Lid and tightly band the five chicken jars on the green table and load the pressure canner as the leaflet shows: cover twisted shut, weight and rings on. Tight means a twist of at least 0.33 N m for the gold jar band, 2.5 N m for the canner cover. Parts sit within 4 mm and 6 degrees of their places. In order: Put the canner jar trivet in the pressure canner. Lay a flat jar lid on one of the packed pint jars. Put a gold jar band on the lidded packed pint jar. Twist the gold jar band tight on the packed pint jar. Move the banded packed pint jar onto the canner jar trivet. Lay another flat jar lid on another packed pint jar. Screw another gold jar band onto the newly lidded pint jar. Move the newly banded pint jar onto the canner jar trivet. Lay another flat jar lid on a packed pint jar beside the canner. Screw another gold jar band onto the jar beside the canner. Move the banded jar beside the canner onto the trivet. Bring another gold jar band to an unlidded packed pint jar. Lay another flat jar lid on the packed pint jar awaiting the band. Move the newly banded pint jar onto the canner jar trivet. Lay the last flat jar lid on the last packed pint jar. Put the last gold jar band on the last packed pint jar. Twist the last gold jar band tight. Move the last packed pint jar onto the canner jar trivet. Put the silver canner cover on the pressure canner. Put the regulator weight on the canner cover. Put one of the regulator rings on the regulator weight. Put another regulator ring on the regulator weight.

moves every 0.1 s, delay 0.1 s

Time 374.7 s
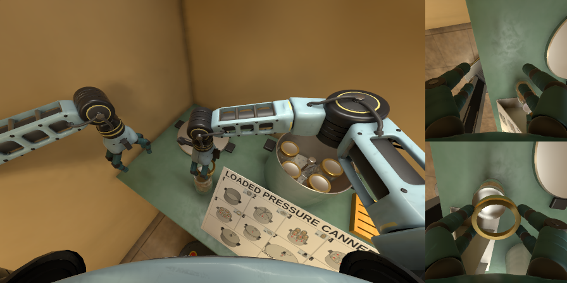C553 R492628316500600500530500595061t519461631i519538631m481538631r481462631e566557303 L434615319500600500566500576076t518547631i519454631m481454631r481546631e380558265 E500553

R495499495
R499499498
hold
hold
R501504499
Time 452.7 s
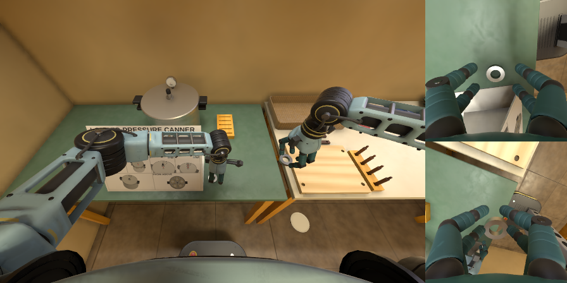C553 R568615317500600500534500406014t519482629i519513628m481525631r481475631e621547264 L506656322500600500482500402054t518535631i519465631m481465631r481535631e436578299 E500553

L498507499
L497516499
L497528499
L497535499t500499500i500501500m500501500r500499500
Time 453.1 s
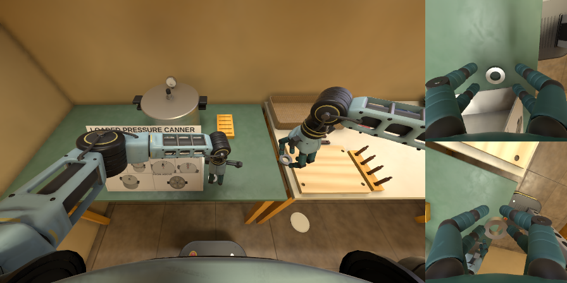C553 R568615317500600500534500406014t519482629i519513628m481525631r481475631e621547264 L505662322500600500482500402054t518535631i519465631m481465631r481535631e437580298 E500553

L498531499t500496500i500506500m500507500r500494500
L499521499t500499500i500501500m500501500r500499500
L499511499t500496500i500506500m500506500r500494500
Lt501500500i500499500m500499500r500501500
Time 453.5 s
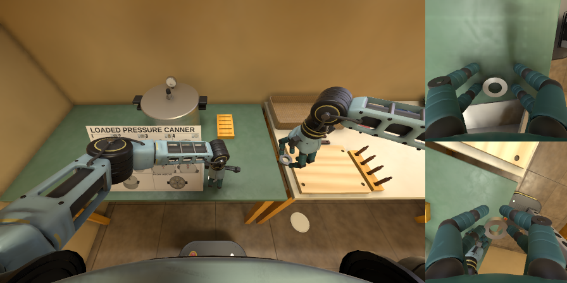C553 R568615317500600500534500406014t519482629i519513628m481525631r481475631e621547264 L505669322500600500482500402049t518533631i519468631m481468631r481532631e439584297 E500553

Lm500498500
Lt500489500i500511500m500512500r500489500
Lt500488500r500488500
Lt500488500
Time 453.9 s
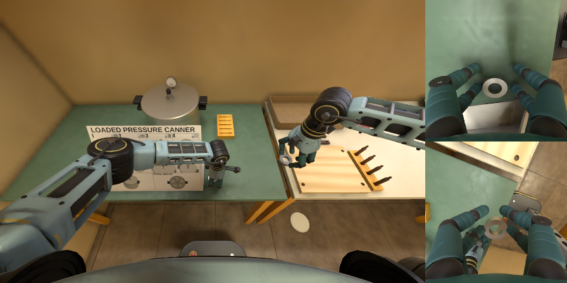C553 R568615318500600500534500406014t519482629i519513628m481525631r481475631e621547264 L505669322500600500482500402031t519524631i519476631m481472631r481527631e439584297 E500553

Lt500499499i500502499m500505499r500496499
Lt500500498i500504498m500510497r500491497
Lt500497498i500508497m500514496r500487496
Lt500496499
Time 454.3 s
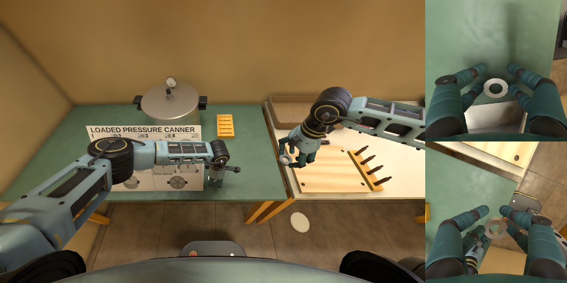C553 R568615318500600500534500406014t519482629i519513628m481525631r481475631e621547264 L505669322500600500482500402025t519522629i519481629m481473631r481526630e439584297 E500553

hold
hold
Li500501500
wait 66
L498494499
L498484499
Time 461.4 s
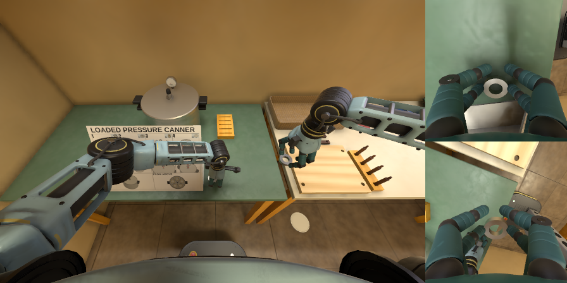C553 R568615318500600500534500406014t519482629i519513628m481525631r481475631e621547264 L505668322500600500482500402017t519519629i519486628m481473631r481526630e439584297 E500553

L499465499
L499448498
L499435498
R498498499 L499428499
